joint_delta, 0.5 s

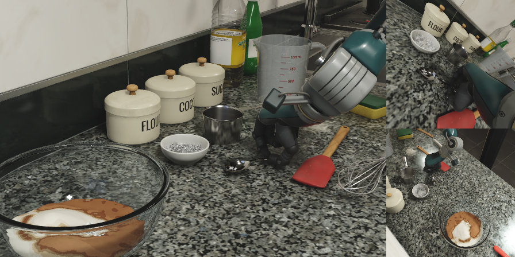R joints 90 80 -120 110 37 -82 122, 431 -482 2, 3 -12 -99, 26 -96 12, 0, tips 17 37 106, 19 54 107, 6 44 66, -10 41 60, -21 40 54. Torso joints 749. Camera 747 263 391, -21 -90 -38, -98 22 2

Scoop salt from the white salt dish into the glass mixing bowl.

R529553540546505486490501t501505498i500496498m500500500r499501499l501500500
